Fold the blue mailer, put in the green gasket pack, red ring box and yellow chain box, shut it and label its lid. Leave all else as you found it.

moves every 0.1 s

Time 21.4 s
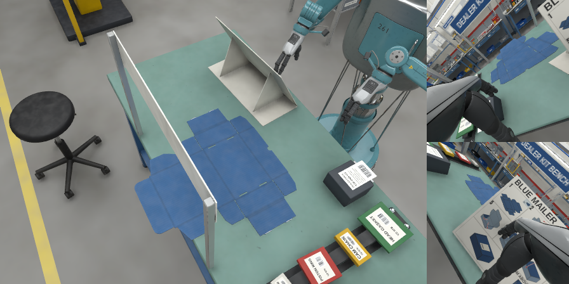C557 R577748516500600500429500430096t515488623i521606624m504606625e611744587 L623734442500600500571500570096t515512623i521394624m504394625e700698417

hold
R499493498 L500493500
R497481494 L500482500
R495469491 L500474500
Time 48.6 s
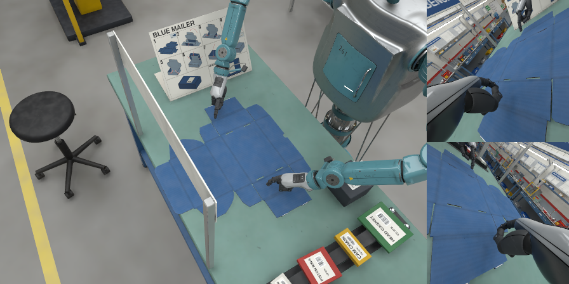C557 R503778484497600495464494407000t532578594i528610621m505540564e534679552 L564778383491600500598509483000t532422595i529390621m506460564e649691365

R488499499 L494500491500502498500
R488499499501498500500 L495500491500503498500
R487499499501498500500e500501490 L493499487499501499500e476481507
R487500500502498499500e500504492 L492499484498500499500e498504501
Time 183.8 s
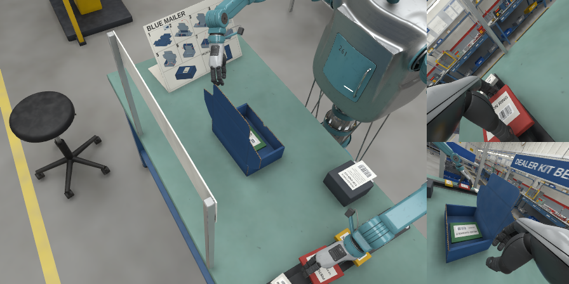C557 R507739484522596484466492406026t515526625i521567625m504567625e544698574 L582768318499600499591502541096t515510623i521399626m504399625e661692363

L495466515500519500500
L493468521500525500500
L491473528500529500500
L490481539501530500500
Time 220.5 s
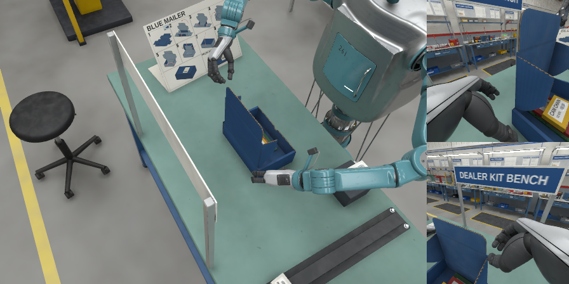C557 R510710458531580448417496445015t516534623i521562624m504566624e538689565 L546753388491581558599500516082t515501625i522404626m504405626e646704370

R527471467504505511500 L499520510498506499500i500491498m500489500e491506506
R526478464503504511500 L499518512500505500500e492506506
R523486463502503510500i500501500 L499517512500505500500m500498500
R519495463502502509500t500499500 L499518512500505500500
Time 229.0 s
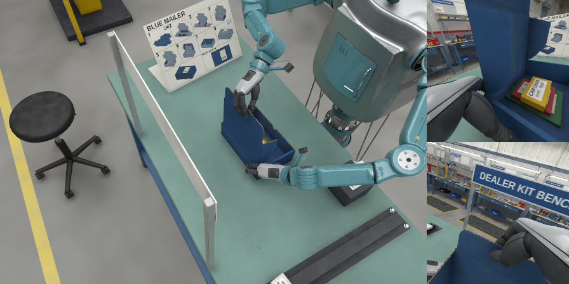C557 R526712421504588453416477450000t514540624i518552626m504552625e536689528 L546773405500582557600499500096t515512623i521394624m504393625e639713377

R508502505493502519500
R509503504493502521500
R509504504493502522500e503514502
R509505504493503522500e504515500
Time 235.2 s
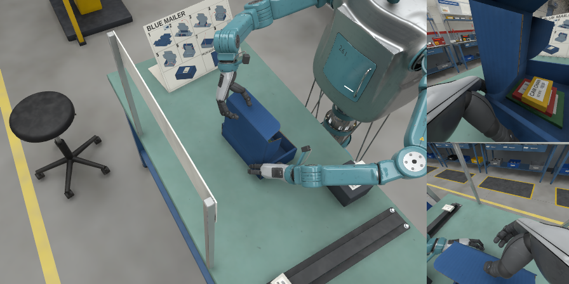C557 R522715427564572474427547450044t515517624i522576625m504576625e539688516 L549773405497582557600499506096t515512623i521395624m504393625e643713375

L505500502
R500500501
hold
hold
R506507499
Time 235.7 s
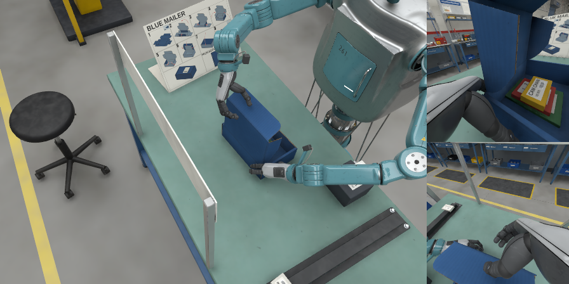C557 R522715427564573474427547450045t515517624i522576625m504576625e539688516 L550773406497582557600499507096t515512623i521394624m504393625e644713375

R513514498
R515518501e499512510
R513518504e498511513 Li501500500
R510520506
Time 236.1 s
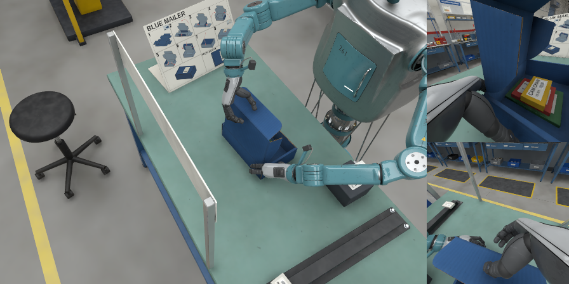C557 R527722427564573474427547450045t516516624i522576625m504576625e539693520 L550773406497582557600499507096t515512623i521395624m504393625e644713375

R507522505
R506522504498500502500t499502500
R507520505496500506500 Li499500500
R515516511492500512500t498504500
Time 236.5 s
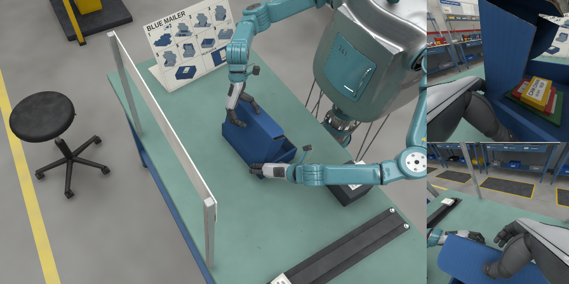C557 R530730429561574472425542449048t516514624i522576625m504576625e539699525 L550773406497582557600499507096t515512623i522394624m504393625e644713374

R522514516489500517500t498505500 L500501500
R525514518487500519500t497506500
R525516517487500518500t497506500
R524520515488500518500t496506500
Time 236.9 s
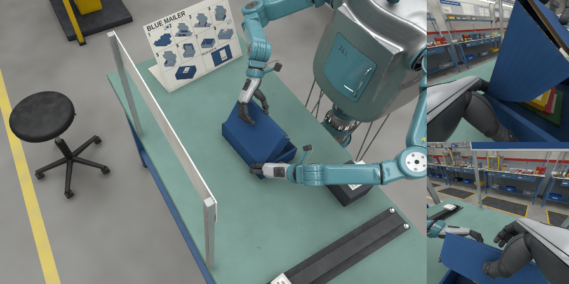C557 R539735436541581458418513444046t517515625i522576625m504576625e540708542 L550773406496582557600499507096t515512623i521394624m504393625e644713375

R522523514488500518500t496506500
R519524513488500518500
R517526512488500518500
R515527511487500518500t497505499
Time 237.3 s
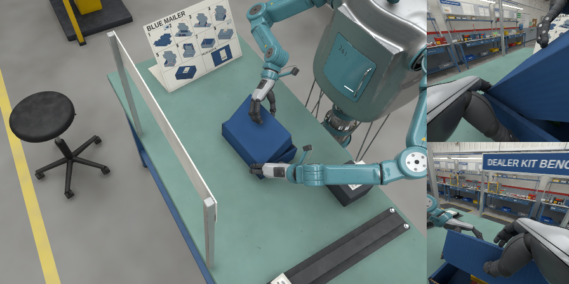C557 R547744441520581444419482445045t515516625i522576625m505577625e548720554 L550773406497582557600499507096t515512623i521394624m504393625e644713375

R513528510486500519500
R511527508487500519500t498505499
R510525507490500515500m499499500e535526516
R509520505498500503500m499498500e514509507
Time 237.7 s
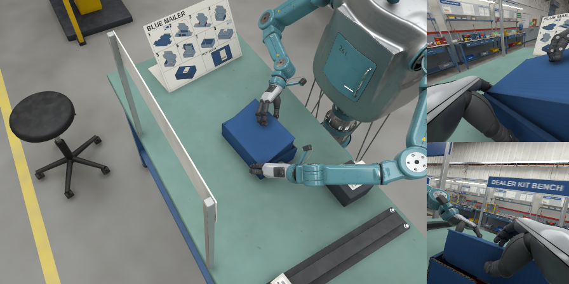C557 R552754444501572431427453450046t515517624i522576625m504580625e563733563 L550773406497582557600499507096t515512623i521394624m504393625e644713375

R507514504506500492500m499496500
R503507502507500491500
Rm500493500
Rt501502500m500493499
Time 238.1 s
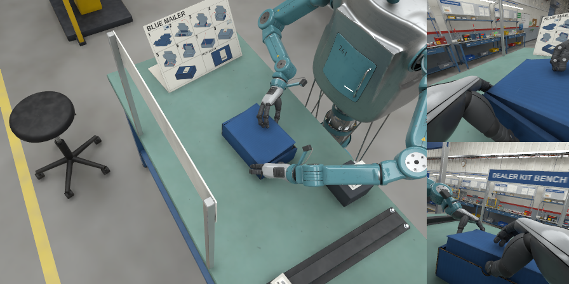C557 R554757445507576435424462448044t513519624i522576625m504580626e561731562 L550773406497582557600499507096t515512623i521394624m504393625e644713375

hold
Rt502500500m500493499
R501502500501500498500m500494499
R502503501506500492500t502499500m500494499
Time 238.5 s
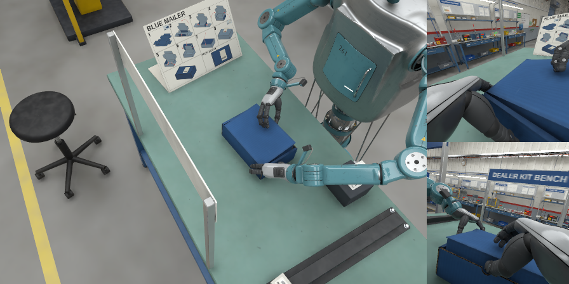C557 R555758446508576436423463448042t514519624i522576625m504576626e561731562 L550773406497582557600499507096t515512623i521394624m504393625e644713375

R503505502511500485500t501499500
R504509502513500481500t500498500m500497499
R504510503513500481500t500498500
R503506502508500488500m500500499
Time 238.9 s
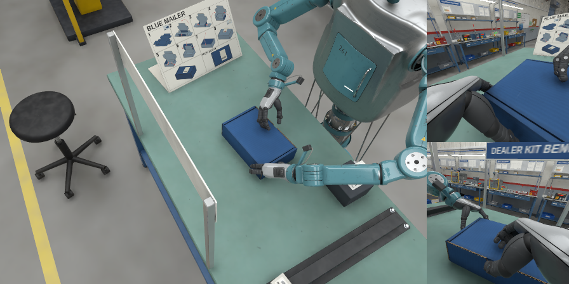C557 R557761447527582449418492444042t515518624i522576625m504573624e554726559 L550773406497582557600499507096t515512623i521394624m504393625e644713375

R501503501m500501500
Rm500501500
Rm500501501
R501501500t500503500i500497500m499498501 L500499498t500492501m500503500
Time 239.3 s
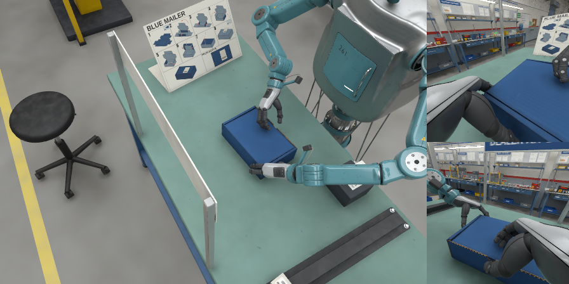C557 R557761447530582450417496444043t515517624i522576625m505575624e554725558 L550773406497582557600499507096t515512623i521394624m504394625e644713375

R501489500501500500500t500505500i500495500m499497501 L504492486500499500500t500487501i500506501m500509500
R500475498500501502500i500495500e492491496 L508484474t500484501i500509501m500512500
R497471494498503511500t500504500i500495500m500496500e495497492 L512476469t500486500m500512500
R496477490496505520500t500504500i500495500m500496500e503508488 L514470471t500487500i500509500m500512500
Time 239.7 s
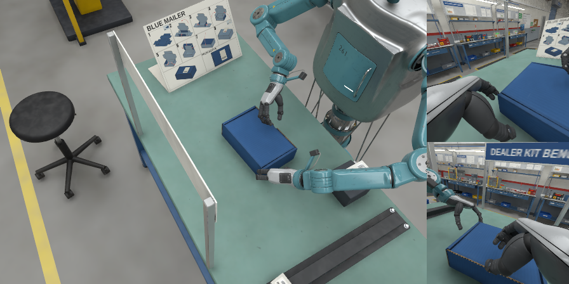C557 R556752446520584449417487446033t515522624i521570625m504571625e552723556 L554765395496582557600499508074t515494624i521403625m504407625e648709371

R496486488494506524500m500496500e511516486 L516467473t500486500i500512500m500512500
R496493487493507525500t500499500i500499500m500501500e515519486 L516465475t500486500i500513500m500512500
R496498488494507525500t500506499i499495499m500499500 L514469482495506502500t500488500i500513500m500512500
R497499488494507526500t500501500i499500500 L509473491490512505500t500490500i500513500m500512500
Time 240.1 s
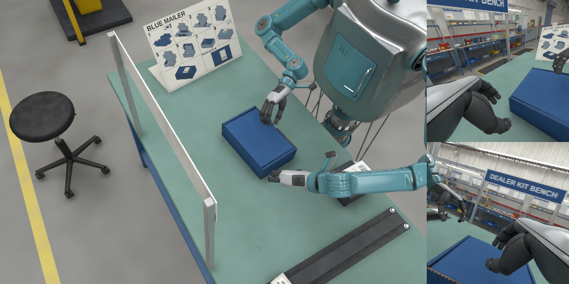C557 R553749440484580442423453457026t515526624i521566625m504569625e557731550 L560752386497585553600502502043t515478624i521419625m504422625e655702367

R498501489494507526500t500505499i500496499 L503482501486516507500t500492500i500512500m500512500e500488496
R500501490494507526500t501513497i500492498m500495499 L499490509484519507500t500492500i500512500m500512500
R500502491494507526500t500501500i500499500m501500500e517514485 L497496514482520507500t500491500i500511500m500512500
R501503491494506524500t500496501i500504501m500500501e514511485 L496498516482519508500t500491500i500511500m500511500
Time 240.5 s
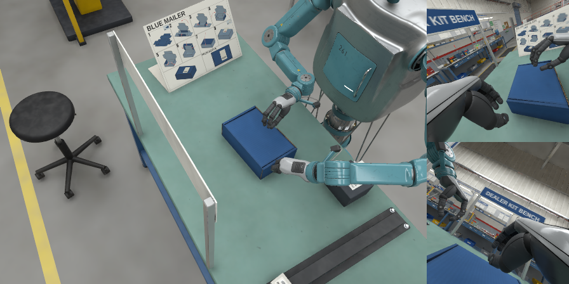C557 R551749437454565439440427467014t516534622i521561624m504566624e565738544 L560748389499594534597510477021t515470624i521432625m504435626e654699366

R502502494496503515500e508506490 L496499516483519508500t500498500i500510500m500506500
R501500498498501506500t500496501i500504501 L496500516483520508500t500497500i500505500m500504500
L495499516483520508500t500501500i501500500m500501500
L496499516483519508500t501494498i500502499m500503499
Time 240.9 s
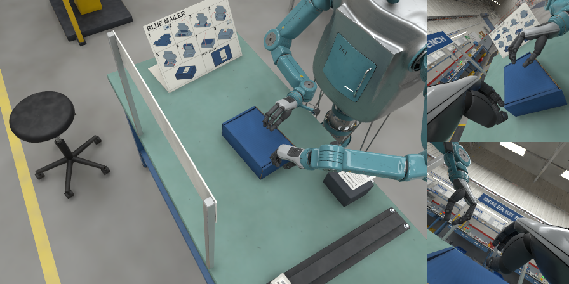C557 R551749435444555439450418472026t515526624i521567626m504567626e567739541 L557748395492599508583511445009t515466624i521440625m504442626e651698366

L497500517483519508500t500498500i500502500m500501500
L497501516483519508500t501494499i500504499m500502499
L497500516483519508500t501488496i500508497m500504498
L497500515484518507500t500501500i500500501m500499500
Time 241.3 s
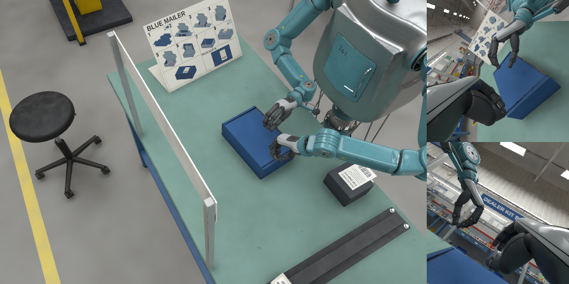C557 R551749435444555439450418472026t515526624i521567626m504567626e567739541 L556748401479597487563503422000t516457622i521446624m504445624e647698367

L498500509490512504500m500498501
L499500503496504502500
hold
Lt500501501
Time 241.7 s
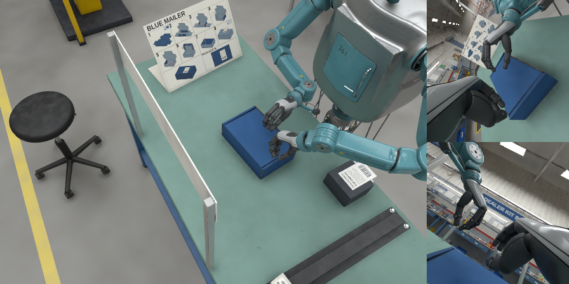C557 R551749435444555439450418472026t515526624i521567626m504567626e567739541 L555748403475595482557500418005t515463624i521442626m504443625e646698367

hold
B496503500
B490509500
B483516499
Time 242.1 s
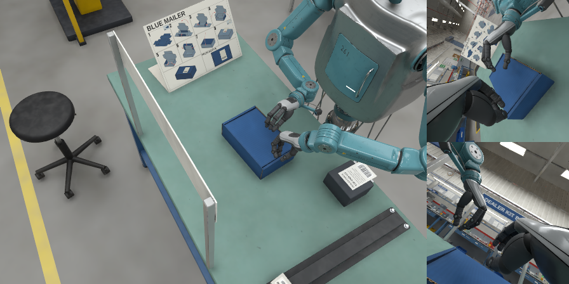C557 R553749435444556439450418472026t515526624i521567626m504567626e569739541 L557748402475595482557499418006t515463624i521442626m504443625e649698367

B476523499
B470529500
B464533500
B460537499
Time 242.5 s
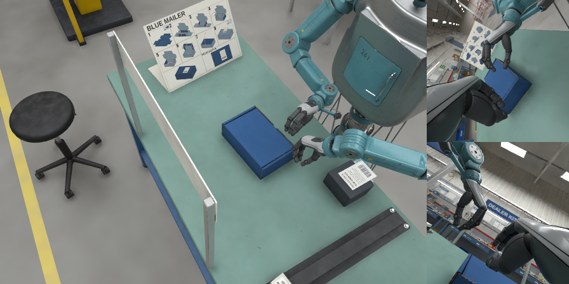C557 R573749430444555439450418472026t515526624i521567626m504567626e587739536 L577748397475595482557500418006t515463625i521442626m504443625e665698362

B457541499
B454544499
B452545499
L501500500 B451545499
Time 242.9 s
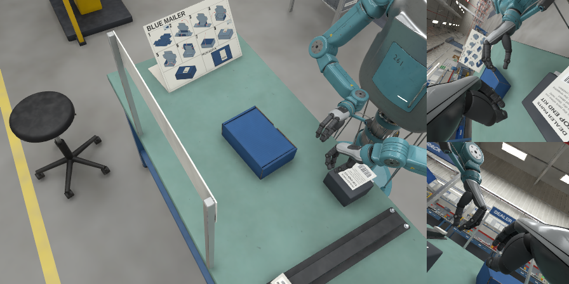C557 R601749423443555439450418472026t515526624i521567626m504567626e614739530 L605748390475595482557500418006t515463625i521442626m504443625e692698355

B452545499
B453544499
B455542499
B459539499
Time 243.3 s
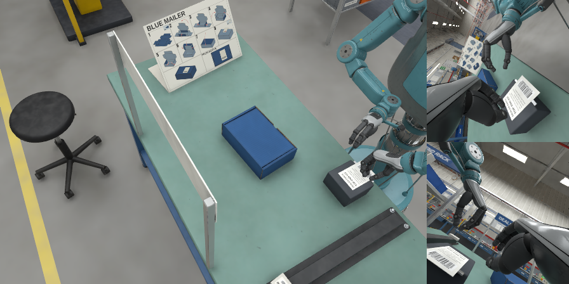C557 R625749416443555439450418472026t515526624i521567626m504567626e642739523 L629748384475595482557500418006t515463625i521442626m504443625e720698348

B463535499
B468530499
B474524500
B480518500
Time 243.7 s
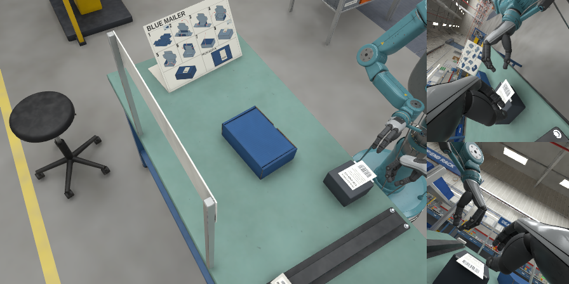C557 R646749411443555439450418472026t515526624i521567626m504567626e661739518 L650748379475595483556500417006t515463625i521442626m504443625e739698343

B487512500
B494506500
hold
hold
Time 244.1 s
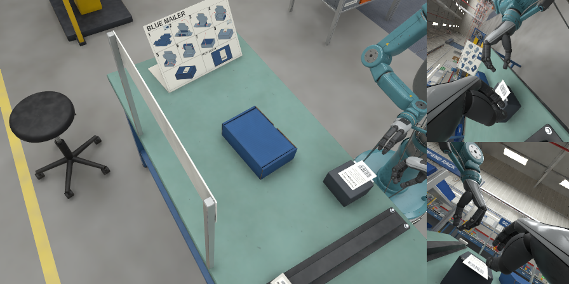C557 R649749410443555439450418472026t515526624i521567626m504567626e666739516 L653748378475595483556500417006t515463625i521442626m504443625e744698342

hold
hold
R499511495
R497523491
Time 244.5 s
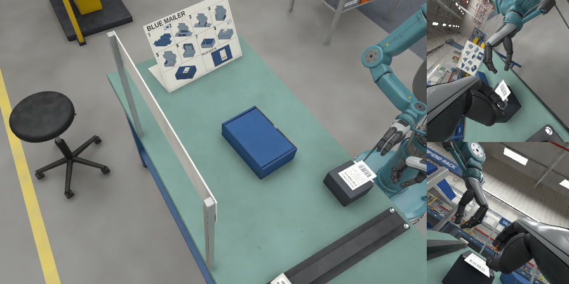C557 R649752409443555439450418472026t515526624i521567626m504567626e666740516 L653748378475595482556500417006t515463625i521442626m504443625e743698342

R497529490
R498526491
R499516494
hold
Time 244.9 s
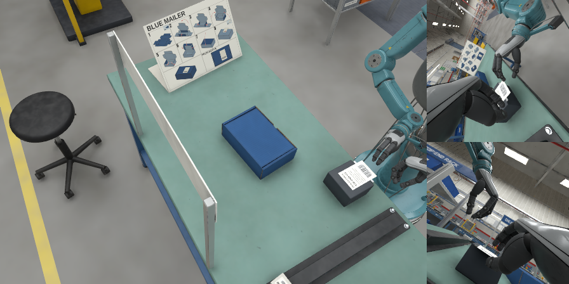C557 R648761406443555439450418472026t515526624i521567626m504567626e670741512 L653748378475595482556500417006t515463625i521442626m504443625e743698342

R500501500
hold
R499500499
R492503496
R486506493e494496492
R484506491
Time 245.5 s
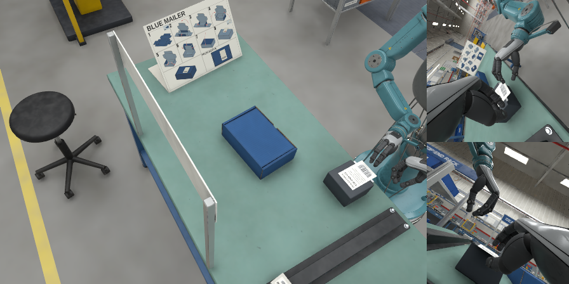C557 R645763404443555439450418472026t515526624i521567626m504567626e669741510 L653748378475595482556500417006t515463625i521442626m504443625e743698342

R484504491
R485503492
R488502494
R493501496
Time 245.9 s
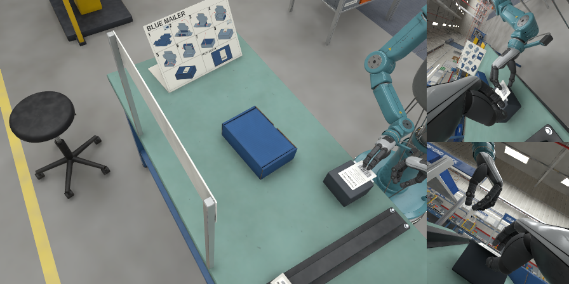C557 R639764401443555439450418472026t515526624i521567626m504567626e667739507 L653748378475595482556500417006t515463625i521442626m504443625e743698342

hold
hold
hold
Rt500505500i500494500m500494500
hold
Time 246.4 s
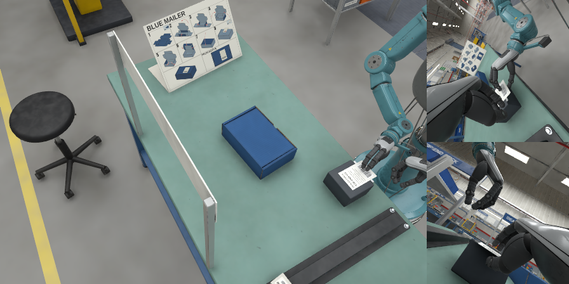C557 R638764401443555439450418472021t515528624i521565626m504564626e667739507 L653748378475595482556500417006t515463625i521442626m504443625e743698342

Rt500505500i500494500m500494500
Rt500504500i500493500m500494500
Rt500504500i500494500m500494500
Rt500504500i500493499m500494499
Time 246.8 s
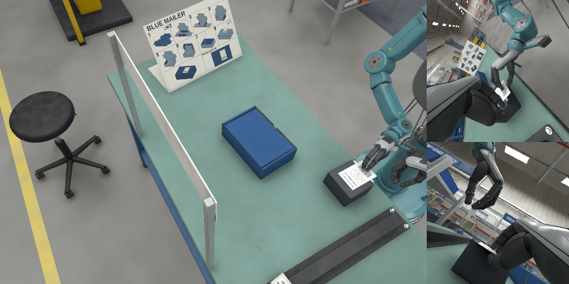C557 R638764401443555439450418472008t515533624i521557626m504557626e667739507 L653748378475595482556500417006t515463625i521442626m504443625e743698342

Rt500504500i500493499m500494499
Rt500504500m500499499
Rt500503499i500498499m500498499
Rt501510496i500495497m500495497
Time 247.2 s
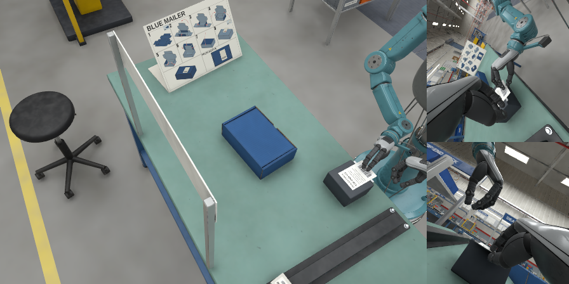C557 R638764401443555439450418472003t515536624i521552625m504557626e667739507 L653748378475595482556500417006t515463625i521442626m504443625e743698342

Rt501516494i499491496m501493497
Rt502517493i499490495m501492496
Rt501515495m501491496
Rt501513495i499489495
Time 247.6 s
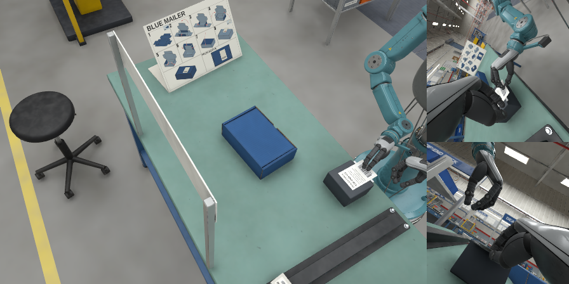C557 R638763401443555439450418473000t516540623i521551624m504556625e667739507 L653748378475595482556500417006t515463625i521442626m504443625e743698342

hold
hold
R504501503
R509500506
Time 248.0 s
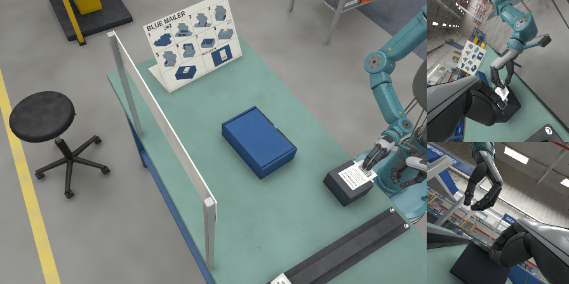C557 R638763401443555439450418473000t516540623i520552624m505555625e667739507 L653748378475595483556500417006t515463625i521442626m504443625e743698342

R514499508
R516498509
R514498507
R513497506
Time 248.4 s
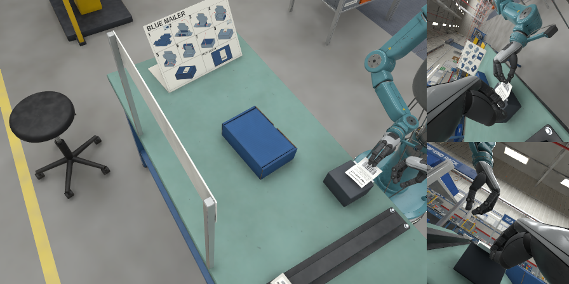C557 R643762404443555439450418473000t515540623i520550624m505553624e668741510 L653748378475595482556500417006t515463625i521442626m504443625e743698342

R513496507e501501506
R514494508e500500506
R514492508
R515489508
